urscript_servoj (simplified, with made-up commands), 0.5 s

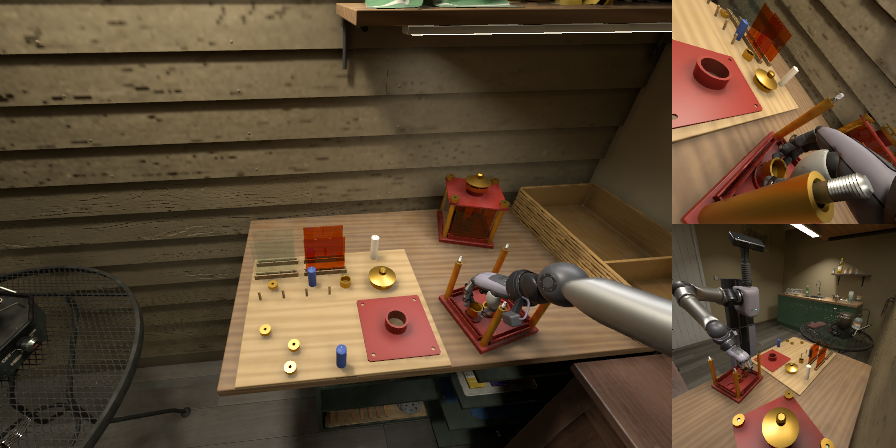R joints 129 66 27 91 -56 -27 -21, 538 -315 49, 1 6 -100, 92 38 3, 20, tips 13 22 104, 20 54 106, 5 56 105, -9 36 47. Torso joints 737. Base. Camera 137 -5 593, 79 -2 -61, -2 -100 0
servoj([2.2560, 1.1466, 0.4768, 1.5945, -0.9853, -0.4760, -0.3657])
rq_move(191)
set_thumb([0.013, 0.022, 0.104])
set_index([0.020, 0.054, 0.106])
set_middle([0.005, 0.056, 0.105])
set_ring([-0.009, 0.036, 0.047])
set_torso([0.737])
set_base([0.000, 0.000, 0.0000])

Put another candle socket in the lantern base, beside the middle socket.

servoj([2.2307, 1.1540, 0.4805, 1.5901, -0.9785, -0.4591, -0.3864])
rq_move(238)
set_thumb([0.015, 0.040, 0.099])
set_index([0.018, 0.042, 0.102])
set_middle([0.005, 0.048, 0.102])
